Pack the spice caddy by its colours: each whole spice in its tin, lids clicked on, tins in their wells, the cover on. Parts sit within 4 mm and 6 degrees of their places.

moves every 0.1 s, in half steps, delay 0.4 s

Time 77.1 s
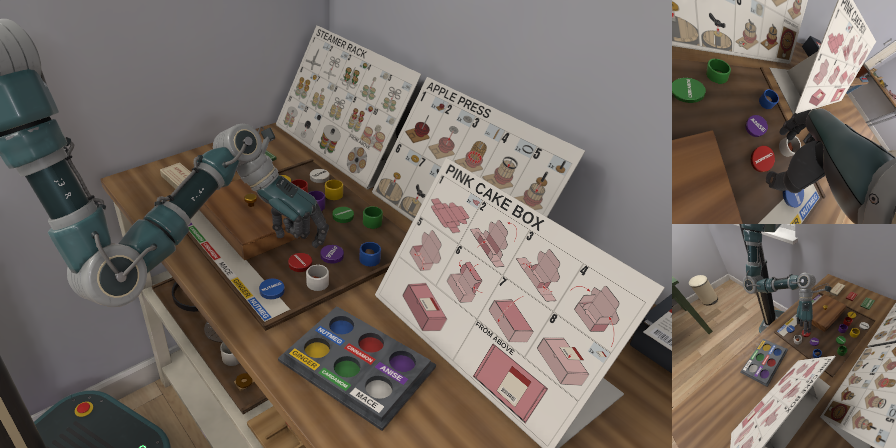C536 R485675487501600500596499471061t515509624i523585625m506585625r490540566l479539560e413648428

R496558500
R496566502
R496560502
R498542500
R498520500
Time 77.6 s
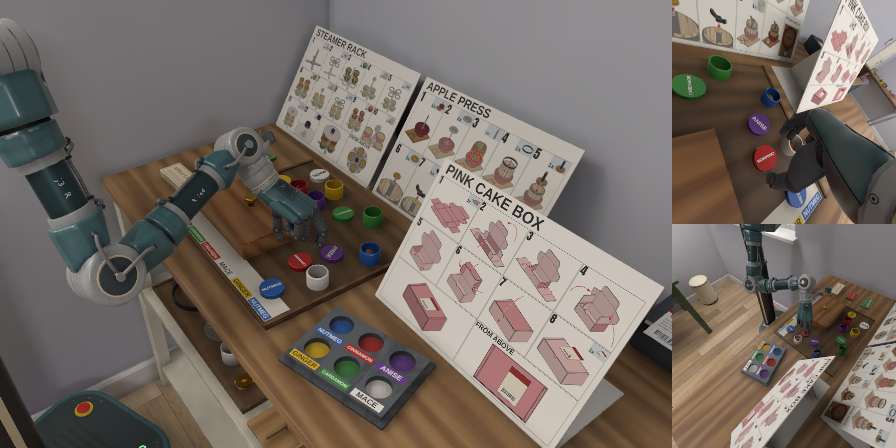C536 R485679487501600499596499471062t515508624i523585625m506585625r490540566l479539560e411648428

hold
Rt500501500
hold
hold
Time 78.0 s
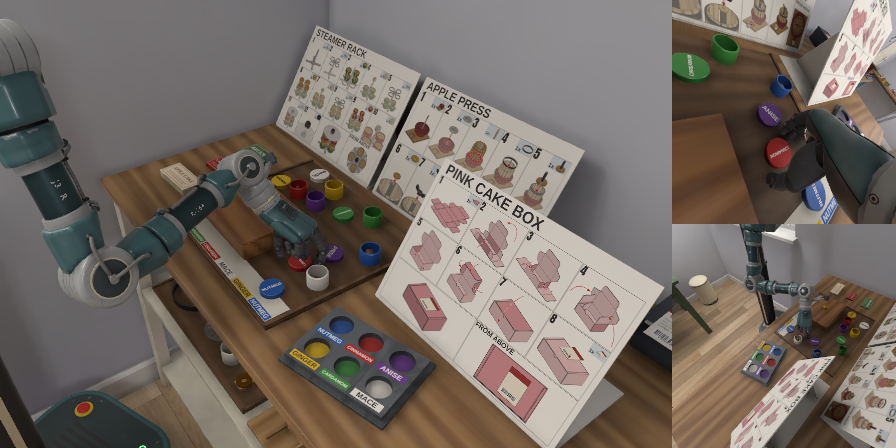C536 R485690487501600499596499471062t515508624i523585625m506585625r490540566l479539560e408649428

Rt500506500i500495500m500495500
hold
Ri500495500m500495500
Rt500505500i500495500m500495500
Rt500505500i500495500m500495500
Ri500495500m500495500
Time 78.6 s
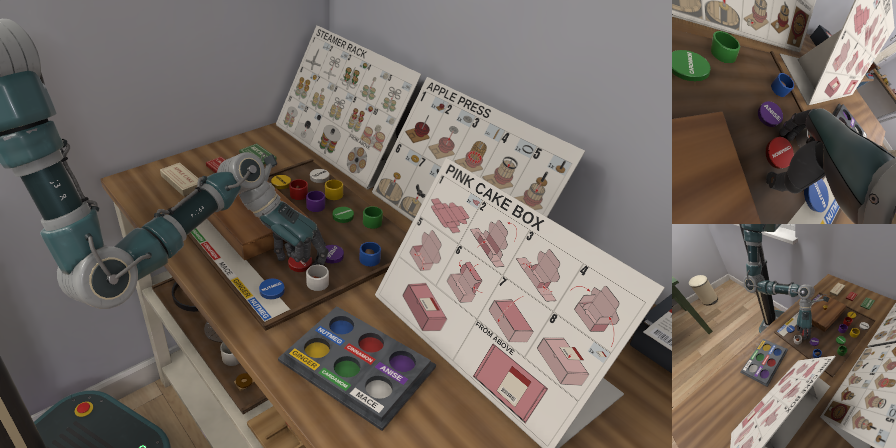C536 R485690487500600500596500471058t515509624i523583625m506582625r490540566l479539560e408649428

Rt500505500i500495500m500495500
Rt500505500i500495500m500495500
Rt500501500i500495500m501500500
Rt500502500i500499500m500499500
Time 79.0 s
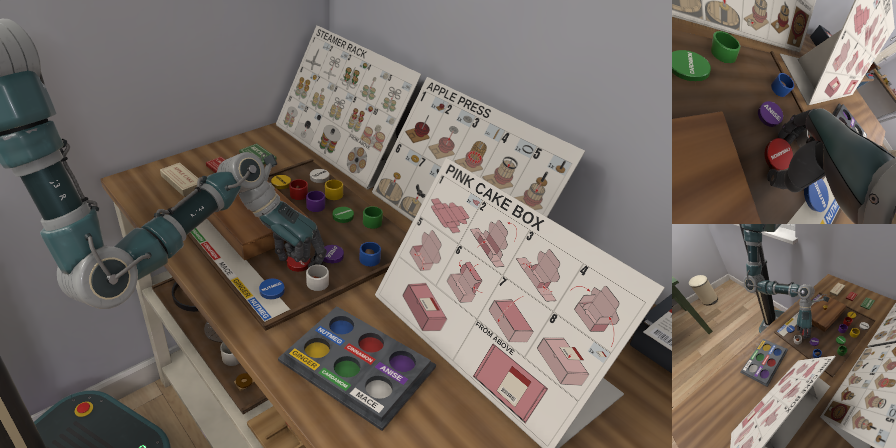C536 R484690487500600500596500471049t515512624i523577625m506576625r490540566l479539560e408649428

Rt501510499i500496499m500496499r500500498l500500499
Rt501519497i499493498m499492497r500500497l500500497
Rt502525496i499490498m500490497r500500497l501500497
Rt502523496r500500497l501501497
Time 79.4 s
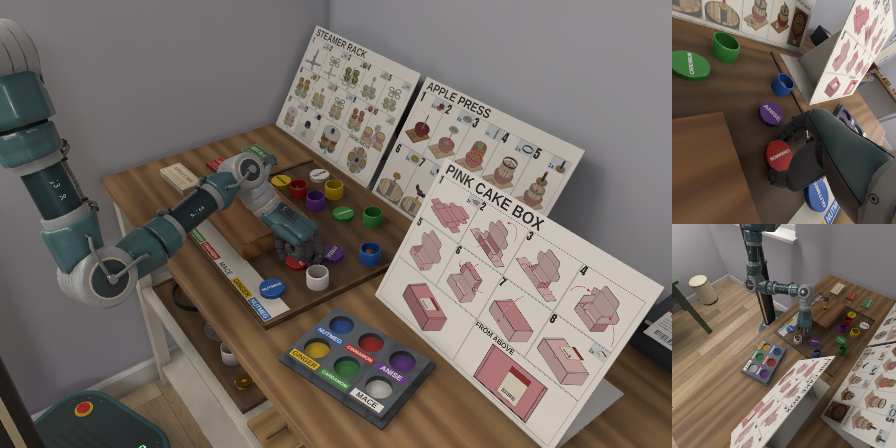C536 R485690487501600500596499471046t515512624i524572626m507573625r490540566l479539560e408649428

R498494498t502524496i499489498m500489497r500500497l501501497
R498480500r500500497
R497454510500496498500t501523496r500500497l500500498e516494498
R495426530500490498500e529490507
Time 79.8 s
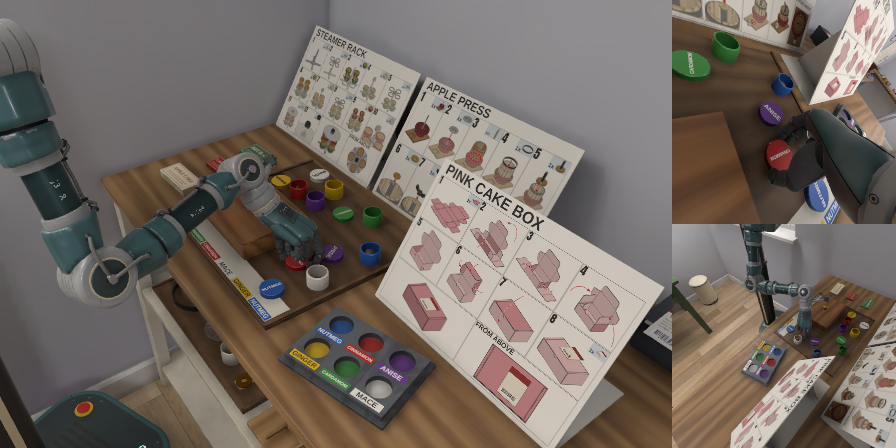C536 R484690487500600500596500471042t515514624i524572625m506572625r490540563l479539557e408649428

R495410550500482500500r500501497l500500498e540490520
R495404568500474500500e549488535
R494424586500466500500e550488543
R492454604500458500500r499501499l500501499
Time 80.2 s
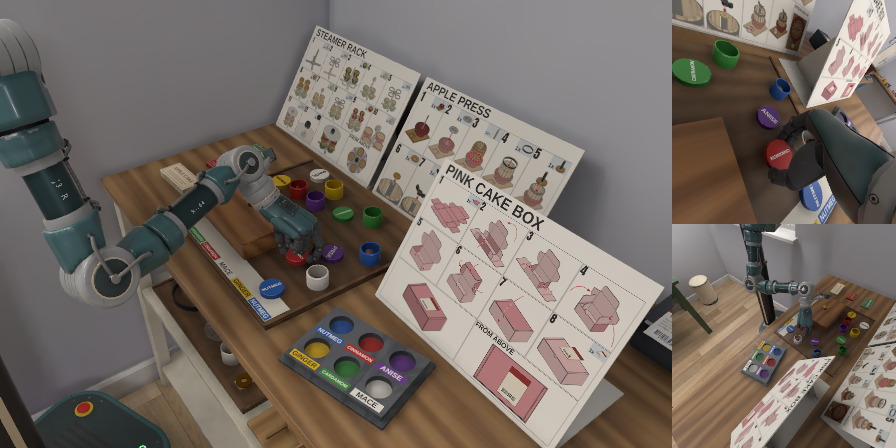C536 R484682489501600500597499474042t515515624i524572625m506572625r490540559l479540554e411648428

R491482616500454502500
R490494620500452500500
R492498622502452500500r500501499l500501499
R490502622502452500500
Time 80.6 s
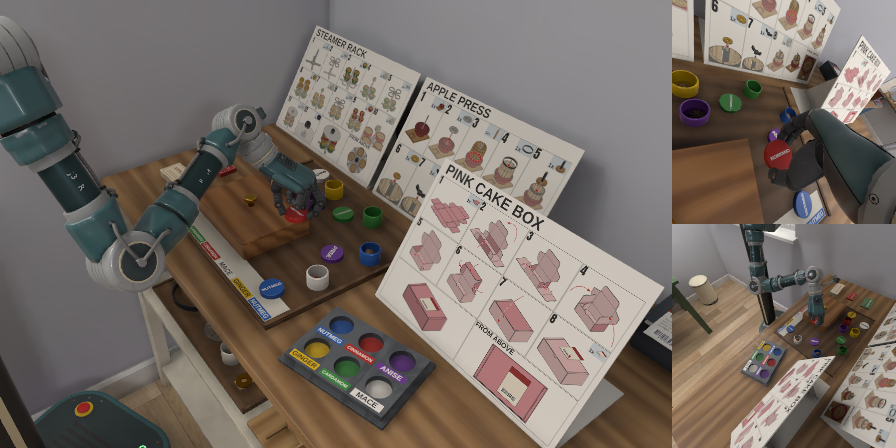C536 R484667506501600500600499496042t515515624i524572625m506572625r490541557l479540552e420646437

R491506618502454500500
R491516612502456500500
R493518592502464500500
R494516564502474500500
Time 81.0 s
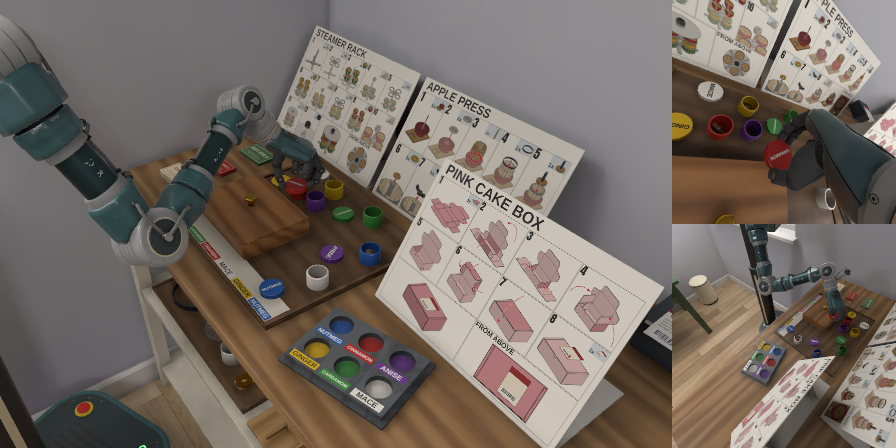C536 R483667527501600500597499525042t515515624i524572625m506572625r490542556l478542551e425645446

R495510536502484500500
hold
hold
hold
